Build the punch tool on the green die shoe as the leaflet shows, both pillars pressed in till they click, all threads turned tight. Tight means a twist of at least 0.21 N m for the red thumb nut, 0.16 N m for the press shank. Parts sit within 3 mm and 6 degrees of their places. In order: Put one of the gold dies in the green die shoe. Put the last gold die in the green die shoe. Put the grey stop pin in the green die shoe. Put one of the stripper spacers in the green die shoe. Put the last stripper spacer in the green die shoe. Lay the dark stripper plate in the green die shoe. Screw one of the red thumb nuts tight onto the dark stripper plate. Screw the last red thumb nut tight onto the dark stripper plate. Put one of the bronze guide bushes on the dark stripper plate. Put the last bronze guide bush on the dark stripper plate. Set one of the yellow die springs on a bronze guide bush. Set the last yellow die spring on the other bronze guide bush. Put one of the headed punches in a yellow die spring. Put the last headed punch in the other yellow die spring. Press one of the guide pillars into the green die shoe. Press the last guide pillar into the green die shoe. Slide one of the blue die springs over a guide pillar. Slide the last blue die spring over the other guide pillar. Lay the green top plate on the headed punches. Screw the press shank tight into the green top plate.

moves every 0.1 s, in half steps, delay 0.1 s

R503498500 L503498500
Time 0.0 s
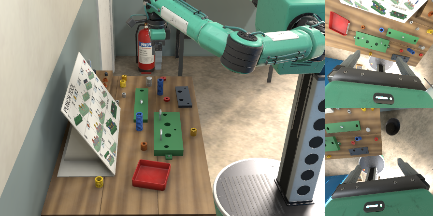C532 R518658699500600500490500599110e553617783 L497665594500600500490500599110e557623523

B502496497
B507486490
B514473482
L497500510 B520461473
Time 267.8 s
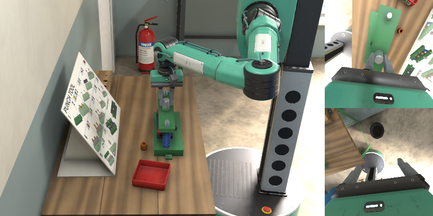C532 R509658754500600500515500599110e565617826 L506704583501600500400501505026e572641518

L503498500502620499500
L501498502502624499500
L503498500502622499500
L503498500503622500500
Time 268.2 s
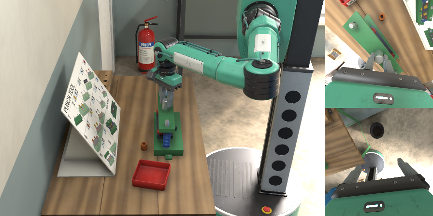C532 R509658754500600500515500599110e565617826 L506704583501600500441501581026e572641518

L503498500502622499500
L503498500502620499500
L503498500502622499500
L503498500502624499500
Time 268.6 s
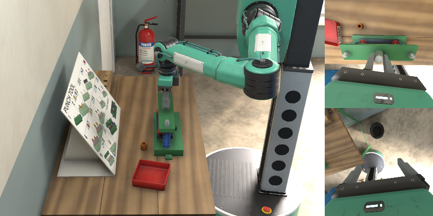C532 R509658754500600500515500599110e565617826 L506704583500600500526500597026e572641518

L503498500502622499500
L503498500502622499500
L503498500502622499500
L503498500502624499500
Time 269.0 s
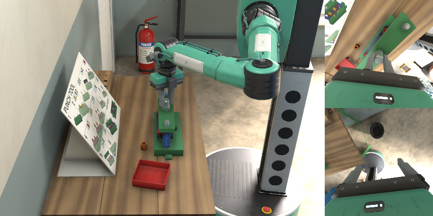C532 R510658754500600500515500599110e565617826 L506704583500600500586500550026e572641518

L503498500502622499500
L503498500502620499500
L503500500502622499500
L503500500502622499500
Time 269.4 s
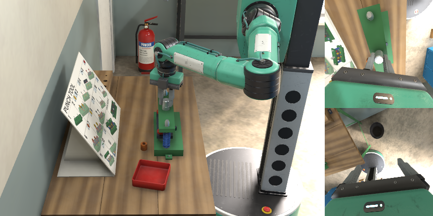C532 R510658754500600500515500599110e565617826 L506704583500600500589500454026e572641518

L503498500500622500500
L503498500500622500500
L503498500500622500500
L503498500500612500500
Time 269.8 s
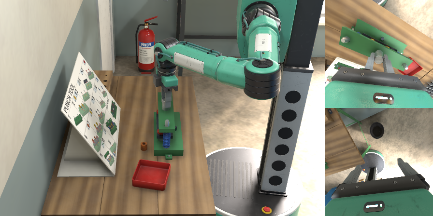C532 R510658754500600500515500599110e565617826 L506704583500600500519500402026e572641518

L503498500500574500500
hold
hold
hold
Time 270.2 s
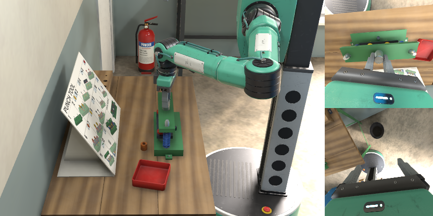C532 R510658754500600500515500599110e565617826 L506704583500600501476501403026e573640518

L503498500499450498510
L503498500499400498500
L503498500499378498500
L503498500500378500500
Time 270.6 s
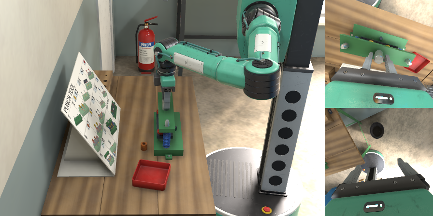C532 R509658754500600500515500599110e565617826 L506704583501600500522500402036e572641518

L503498500498380501500
L503498500498378501500
L503500500500378500500
L503498500500378500500
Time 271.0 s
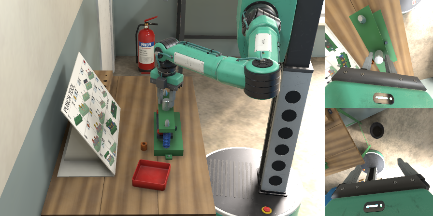C532 R510658754500600500515500599110e565617826 L506704583500600500590500456036e572641518

L503498500499378498500
L501498502499378498500
L501498502500378500500
L503498500498378501500
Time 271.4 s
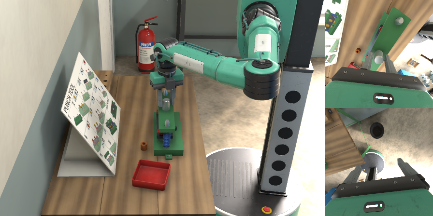C532 R510658754500600500515500599110e565617826 L506704583501600500591499542036e572641518

L503498500498380501500
L503498500500378500500
L503498500500378500500
L503498500500378500500
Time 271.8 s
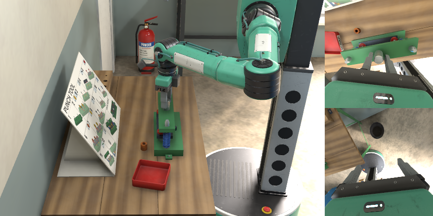C532 R510658754500600500515500599110e565617826 L506704583500600500524500597036e572641518

L503498500500378500500
L503498500500376500500
L503498500499378498500
L503498500499378498500
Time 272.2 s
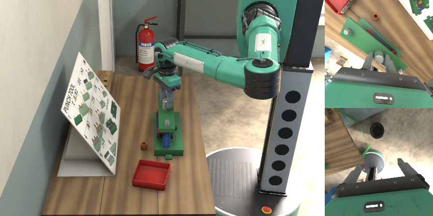C532 R510658754500600500515500599110e565617826 L506704583500600500439500579036e572641518

L501498502498380501500
L501498502498378501500
L503498500500378500500
L502498499500394500464
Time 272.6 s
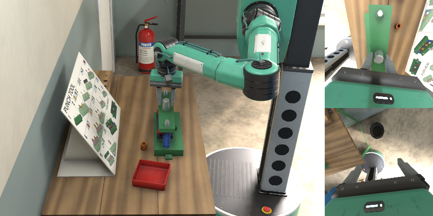C532 R510658754500600500515500599110e565617826 L506704583501600500400501502036e572642518

L503498500500478500500
L503500500500568500500
L503500500500614500500
L503500500500622500500
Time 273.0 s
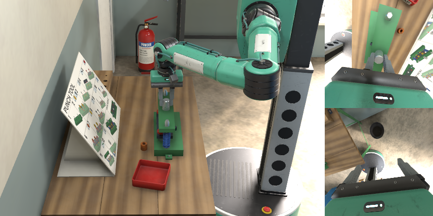C532 R510658754500600500515500599110e565617826 L506704583501600500400501505026e572641518

L503500500500622500500
L503500500500622500500
L503500500502622499500
L503500500502622499500
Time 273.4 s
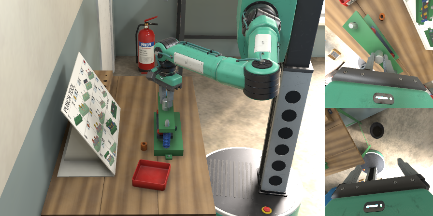C532 R510658754500600500515500599110e565617826 L506704583500600500441500581026e572641518

L503500500502622499500
L503500500502620499500
L503500500502622499500
L503500500502622499500
